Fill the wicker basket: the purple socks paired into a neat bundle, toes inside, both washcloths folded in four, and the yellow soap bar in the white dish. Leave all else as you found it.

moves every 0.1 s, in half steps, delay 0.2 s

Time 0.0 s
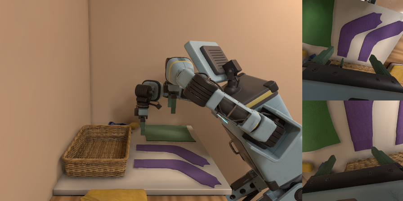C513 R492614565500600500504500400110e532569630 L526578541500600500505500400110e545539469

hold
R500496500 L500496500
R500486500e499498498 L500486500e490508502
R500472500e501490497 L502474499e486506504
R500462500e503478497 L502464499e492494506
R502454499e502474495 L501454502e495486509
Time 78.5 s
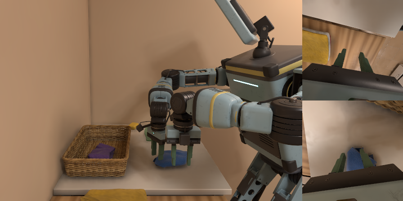C513 R510622503500600500449500586044e527545574 L528599442501600500600499505040e584542391

R502540499
R499538498500500500460e502514490
R500526500500500500460
R500510500500500500490
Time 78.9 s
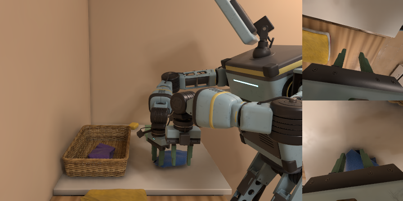C513 R510630503501600500449500586044e527549574 L528599442501600500600499505040e584542391

R500502500500500500490
R500500500500500500490
R500502500500500500490
R500502500500500500490
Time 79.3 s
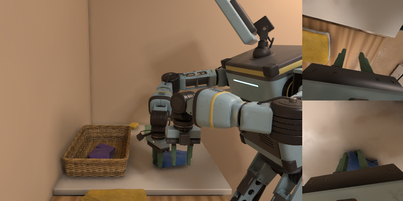C513 R510632503501600500449500586023e527550573 L528599442501600500600499505040e584542391

R500500500500500500491
R500500500500500500493
R500500500500500500495
hold
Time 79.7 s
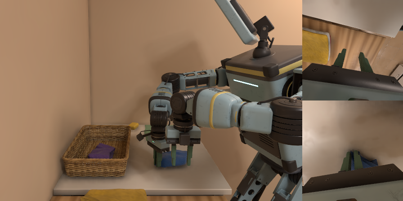C513 R510632503501600500449500586007e527550573 L528599442501600500600499505040e584542391

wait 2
R503466497497484503500 L506500478495468498517
R504432494496470506490 L513500453491438493534
R506420493497466508500 L516498445488428492500
R508424492499466507500 L515498448486426493532
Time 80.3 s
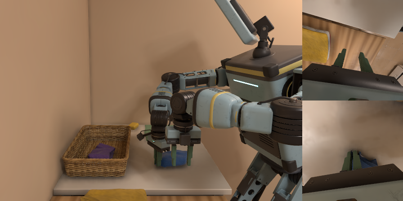C513 R511629503500600500444500583005e527548573 L529599440502600498599499515044e585542390

R508422492499464507500 L514498451486426493500e511490491
R507420491496462506500 L514500452488426492511e509490492
R511422489499460507500 L514498461491426489500
R512422486499456509500 L510498472493428488500
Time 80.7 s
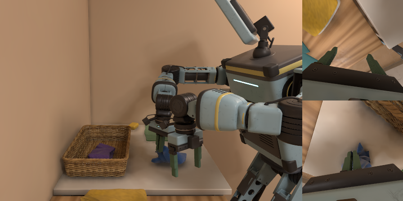C513 R512612501494600496425498566004e526538577 L532599428510599492576498565091e588541388

R514416483501450513500 L506498484494428487500
R517416480501446513500e507446495 L504500494498428486500
R519416479502444514500 L501500497498426486500
R518416477502444514500 L500498500498426486500
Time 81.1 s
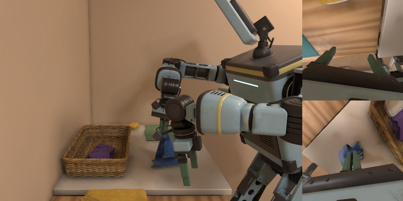C513 R515594498488599493408492538004e527528578 L535599422523597496529498596099e588541387

R518416477502442514500 L499500503501426487500
R518416477503442516500 L498498501501426487500
R522418475504444515500 L500498500503428486500
R523418473504446515500 L501498502506428489500e522502484
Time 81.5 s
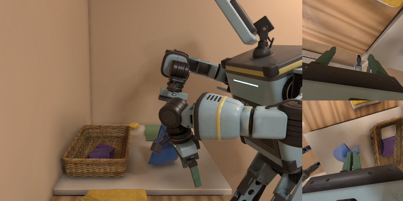C513 R519575494481597487402481496004e529518577 L534598422531594511473498596099e588542387

R522420471505448517500 L500500500509426490500
R526424469508448518500 L500500500509426492500
R528424468509448520500 L500500500511426491500
R524428470506450519500 L499498498511430491500
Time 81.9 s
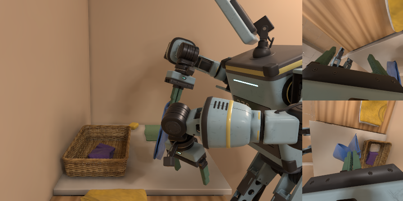C513 R523557488476595481415470457004e531509574 L534598422528591532426499567099e593543384

R514456483505468511500 L499498498507458495500
R505486496 L500500500502486499500
hold
hold
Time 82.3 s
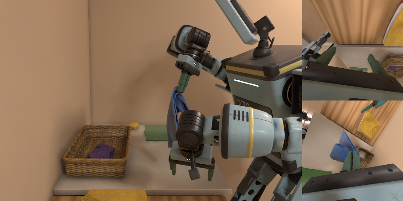C513 R529543482471593477438464430004e534502570 L535598422514587548404501526099e601545379

hold
R502500499
hold
hold
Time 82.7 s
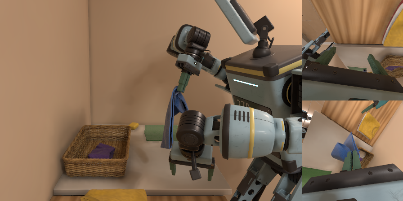C513 R528543482471593477438464430004e534502570 L534598422513587548403501526099e602545379

hold
hold
hold
hold
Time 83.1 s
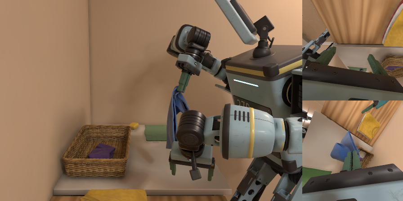C513 R528543482471593477438464430004e534502570 L534598422513587548403501526099e601545379

hold
hold
hold
hold
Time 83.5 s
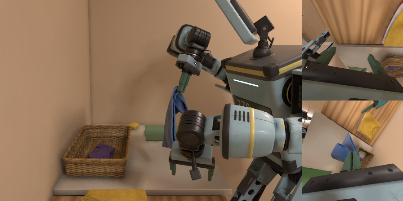C513 R528543482471593477438464430004e534502570 L534598422513587548403501526099e601545379

hold
hold
hold
hold
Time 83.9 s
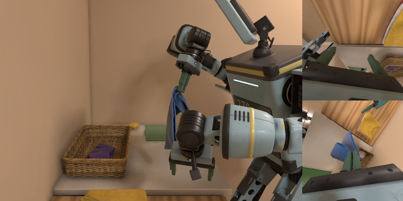C513 R528543482471593477438464430004e534502570 L534598422513587548403501526099e601545379

hold
hold
hold
hold
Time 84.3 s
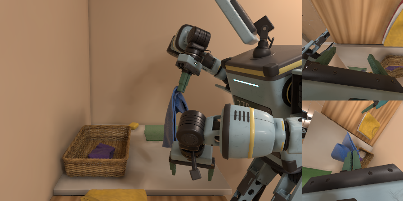C513 R528543482471593477438464430004e534502570 L534598422513587548403501526099e601545379

hold
hold
hold
hold
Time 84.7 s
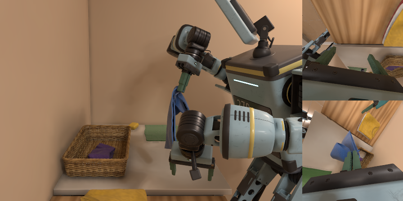C513 R528543482471593477438464430004e534502570 L534598422513587548403501526099e601545379

hold
hold
hold
hold
